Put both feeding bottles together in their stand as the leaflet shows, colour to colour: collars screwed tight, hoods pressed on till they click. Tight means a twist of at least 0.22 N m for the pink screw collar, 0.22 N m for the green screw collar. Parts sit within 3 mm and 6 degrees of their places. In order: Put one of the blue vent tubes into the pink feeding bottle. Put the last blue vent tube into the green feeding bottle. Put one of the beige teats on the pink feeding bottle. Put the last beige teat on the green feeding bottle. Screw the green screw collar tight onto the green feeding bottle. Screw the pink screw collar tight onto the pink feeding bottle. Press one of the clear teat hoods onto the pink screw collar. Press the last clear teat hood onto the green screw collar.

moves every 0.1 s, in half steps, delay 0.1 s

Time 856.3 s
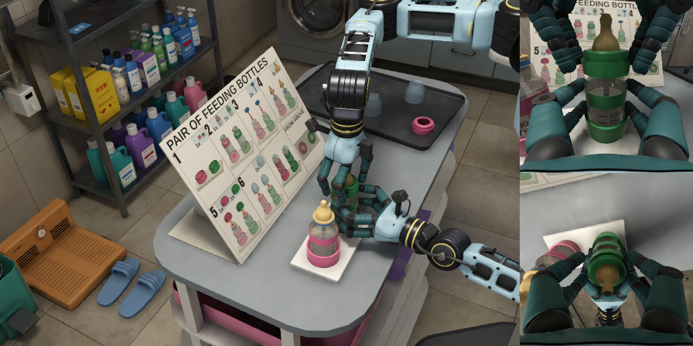C540 R528677449500600500563500578055t518464631i519535631m481536631r481464631e555621521 L529691449422500562562500578048t519532630i519467631m481467631r481532631e633685367

hold
hold
R502498498500502500500t500512500i500488500m500488500r500512500
R502498498500506500500
R502498498500512500500t500512500i500488500m500488500r500512500
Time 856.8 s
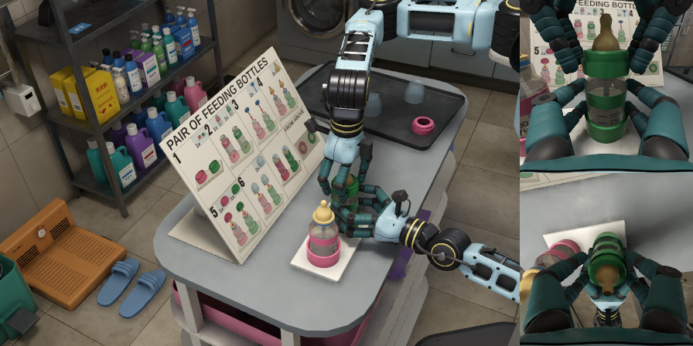C540 R528677449500600500563500578044t518470631i519531631m481532631r481469631e555621521 L529691449422500562562500578048t519532630i519467631m481467631r481532631e633685367

R502500498500520502500t501500500i500499500m500498500r500503500
R502500498500542500500t500507498i500486496m500485496r500513496
R502500498500570500500t500515495i500474491m500473491r500525491e498496498
R502500498500604500500t500521492i500466486m500465486r500533486
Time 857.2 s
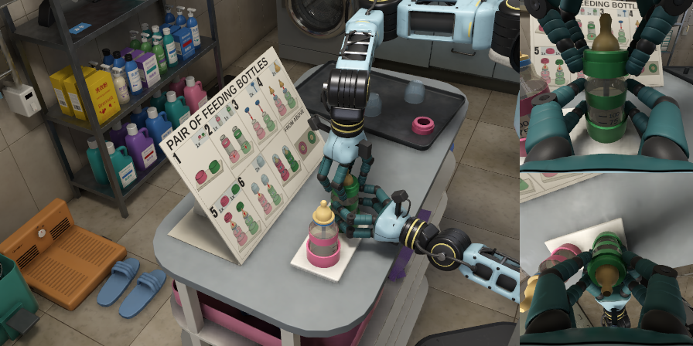C540 R528677449500600500574500567038t519474631i519528631m481530631r481473631e555621521 L530691449422500562562500578048t519532630i519467631m481467631r481532631e632685367

R502498498500630500500t500519493i500468487
R502498498500644500500i500468487m500467487
R502498498500650500500r500531487
R500498498502650500500e498502498
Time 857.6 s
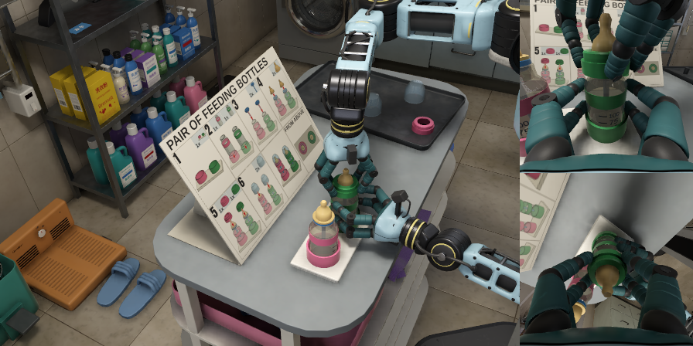C540 R528678449500600500600500500035t519476630i519527631m481529631r481474631e555622521 L529691449422500562562500578048t519531630i519467631m481467631r481532631e632686367

R500498498500650500500
R500498498500650500500
R500498498500652500500e498498498
R500498498500652500500
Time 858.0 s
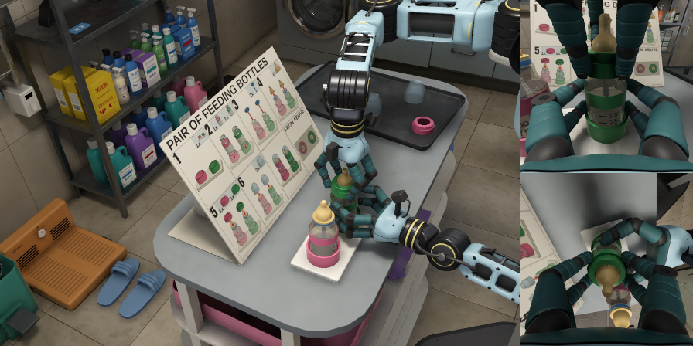C540 R528678450500600500564500423035t519476630i519527631m481529631r481474631e555622521 L529691449422500562562500578048t519531630i519467631m481467631r481532631e632686367

R500498498500652500500
R501498496500650500500
R500498498500650500500
R500498498500650500500e500502500
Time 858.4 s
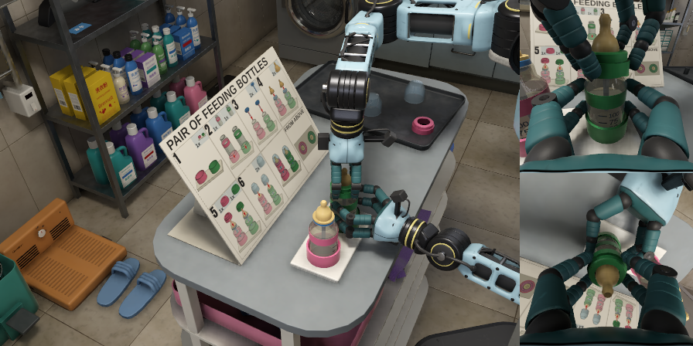C540 R528678450501600500481501402035t519476630i519527631m481528631r481474631e555623521 L529691449422500562562500578048t519531630i519467631m481467631r481532631e632686367

R500498498500652502500
R500498498500652502500
R500498498500652502500
R500498498500652502500
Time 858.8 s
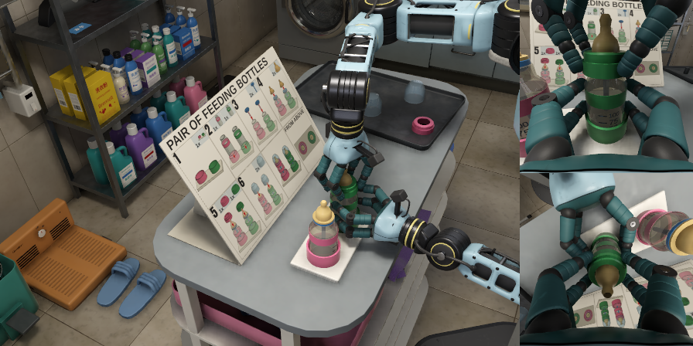C540 R528678449501600501412501452035t519476630i519527631m481528631r481473631e555624521 L529691449422501562562500578048t519531630i519467631m481467631r481532631e632686367

R500498498500652502500e502504502
R500498500498650502500
R500498500500650502500
R500498500500650502500e502504502
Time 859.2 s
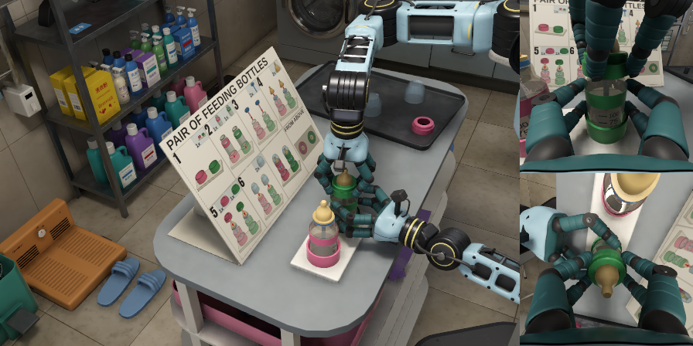C540 R528678449501600500407501537035t519476630i519527631m481528631r481473631e555625521 L529691449422501562562500578048t519531630i519467631m481467631r481532631e632686367

R500498498500648502500
R500498498500632502500
R502498498500608502500
R502498500500570502500e500498500
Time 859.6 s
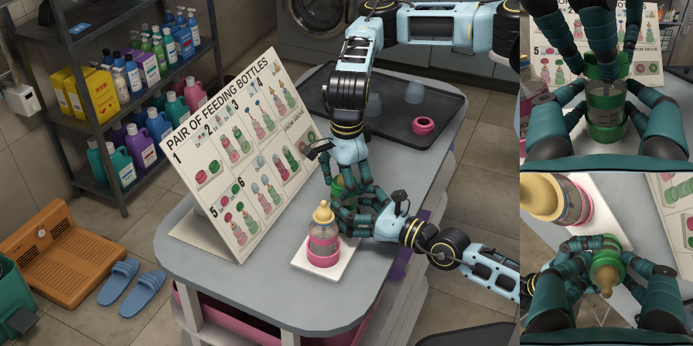C540 R528678449500600500464500593035t519476630i519527631m481528631r481473631e555626521 L529691449422500562562500578048t519531630i519467631m481467631r481532631e632686367

hold
Rt499517495i501468487m501467487r501532487
R502498498500502500500i501468487m501467487r501532487
Ri501468487m501467487r501532487
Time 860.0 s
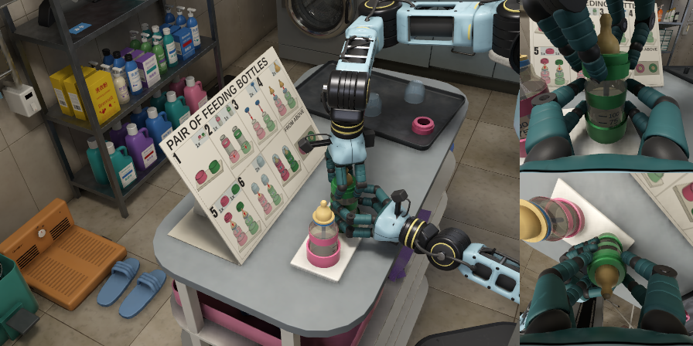C540 R528678449500600500486500599035t519475630i519527631m481528631r481473631e555626521 L529691449422500562562500578048t519531630i519467631m481467631r481532631e632686367

Rt499518494i501468487m501467487r501532487
R502498500500498500500t500509497i501483495m501483495r501517495
R502498500500494502500t501500500i500499500m500499500r500499500
R502498500500476502500t500498500i500502500m500502500r500498500
R502498500500450502500t500497500i500504500m500504500r500497500
R502498500500418500500t499493500i500507500m500507500r500494500
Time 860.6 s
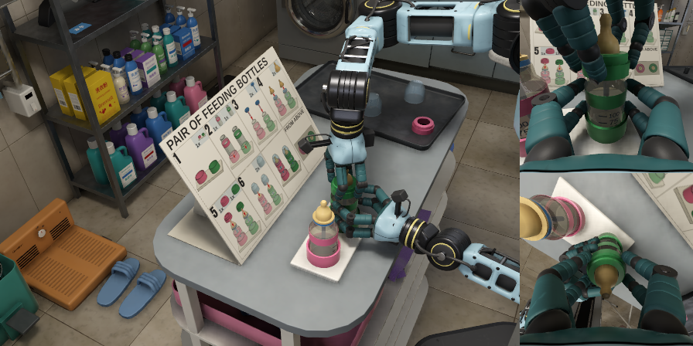C540 R528678449500600500482500598039t520473630i519528631m481530631r481470631e555626521 L529691449422500562562500578048t519531630i519467631m481467631r481532631e632686367

R502498500500388500500t499491501m500507500r500494500 Lt500480495
R502498498500370500500m500503500r500495500e498490500
R502498498500360500500t500497500r500498500
R502498498500358500500
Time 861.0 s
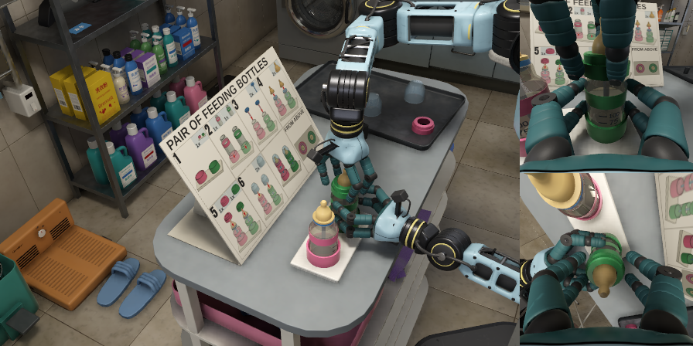C540 R528678450500600500431500573054t519464631i519535631m481536631r481464631e555625521 L529691449422500562562500578048t519532630i519467631m481467631r481532631e632686367

R502498498500358500500t500501500
R502500498500358500500
R502500498500358500500
R502500498500358500500e498494498
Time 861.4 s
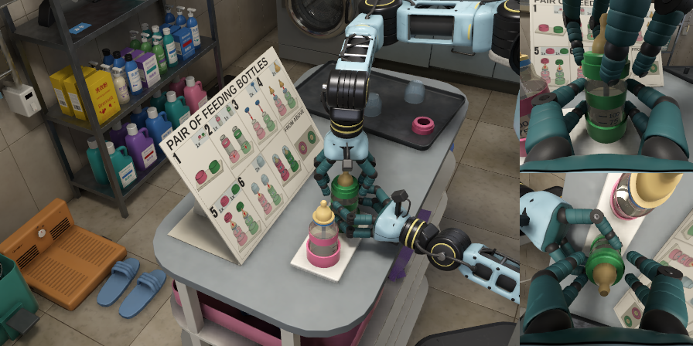C540 R528678450500600500400500498054t519464631i519535631m481536631r481464631e555624521 L529691449422500562562500578048t519532630i519467631m481467631r481532631e632686367

R502498498500358500500
R502498500500358500500
R502498500500358500500
R502498500500358500500e498494498
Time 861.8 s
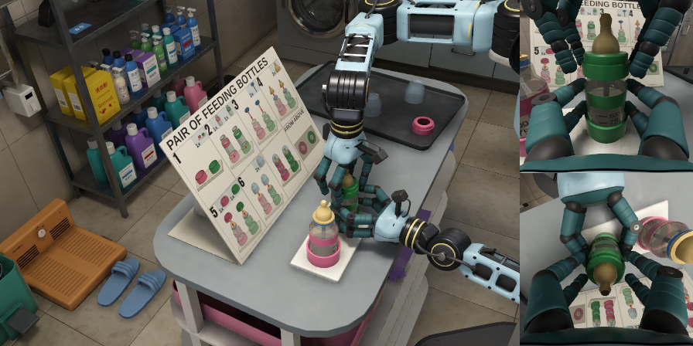C540 R528678449500600500434500425054t519465631i519535631m481536631r481464631e555624521 L529691449422500562562500578048t519532630i519467631m481467631r481532631e632686367

R502500498500358500500
R502500498500356500500
R502498498500356502500
R502498498500358502500e498494498
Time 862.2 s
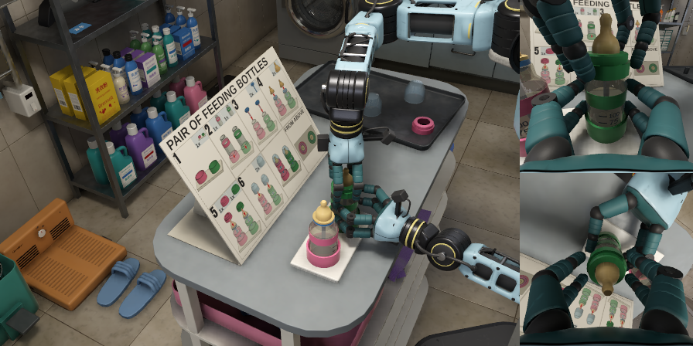C540 R528678450501600500511500401054t519465631i519535631m481536631r481464631e555623521 L529691449422500562562500578048t519532630i519467631m481467631r481532631e632685367

R502498498500358502500
R502498498502358500500
R502500498502358500500
R502500498502368500500e497492495
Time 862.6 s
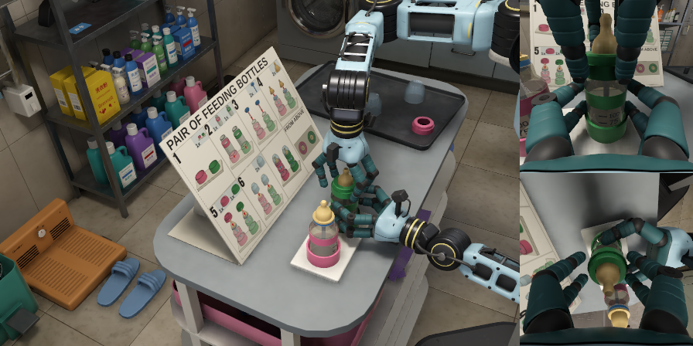C540 R528678450500600500581500442054t519465631i519535631m481536631r481464631e555622521 L530691449422500562562500578048t519532630i519467631m481467631r481532631e632686367

R502500498500386500500
R502498500500416500500
R502498500500452500500
hold
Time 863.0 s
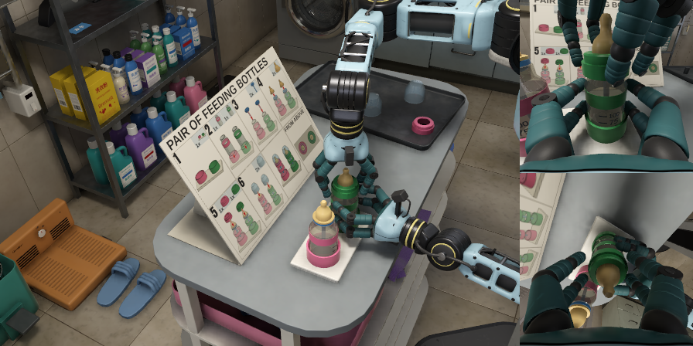C540 R528678449500600500600500507054t519465631i519535631m481536631r481464631e555621521 L530691449422500562562500578048t519532630i519467631m481467631r481532631e632686367

hold
hold
hold
R502498498500504500500t500512500i500488500m500488500r500512500
R502498498500506500500
